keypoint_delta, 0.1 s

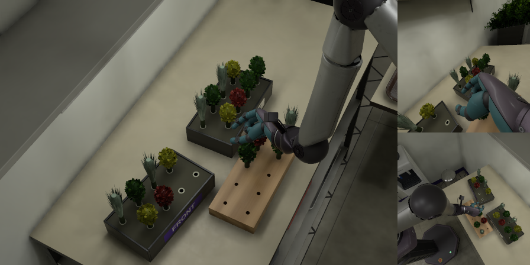R 31 1051 835, -79 60 10, 13 0 99, 17, tips 15 24 125, 15 69 126, 6 43 74, -9 40 66, -22 39 59. Base. Camera 1257, -5 78 62, 100 6 0

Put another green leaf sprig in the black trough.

R561501495501501521505501511t500500500i500500500m500500500r500500500l500500500
